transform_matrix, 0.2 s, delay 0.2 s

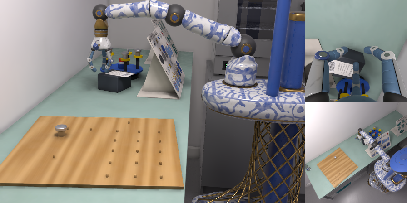R 697 60 123, 1 1 -100, 86 -51 0, 47, tips 0 -32 147, 27 15 147, -28 16 146. Base. Camera 257 1705 530, 11 -94 -32, -99 -13 2
matrix: 0.508 0.861 0.009 0.697 0.861 -0.508 0.009 0.060 0.012 0.003 -1.000 0.123; gripper: 0.047; thumb: 0.000 -0.032 0.147; index: 0.027 0.015 0.147; middle: -0.028 0.016 0.146
base: 0.000 0.000 0.000

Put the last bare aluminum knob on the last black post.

matrix: 0.508 0.861 0.009 0.697 0.861 -0.508 0.008 0.061 0.011 0.004 -1.000 0.123; thumb: 0.000 -0.031 0.146
base: 0.000 0.038 0.000
